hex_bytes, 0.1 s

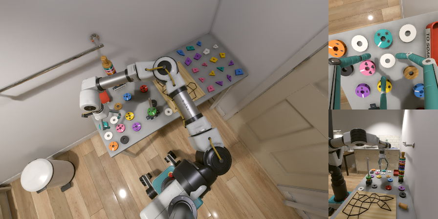R -325 905 275, 0 100 0, 17 0 99, 75, tips 0 -44 199, 38 22 200, -38 22 200. Camera 1721, 0 93 36, 100 0 0

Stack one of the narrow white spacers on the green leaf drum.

80580188C8007F280091D800800800800800800800800800
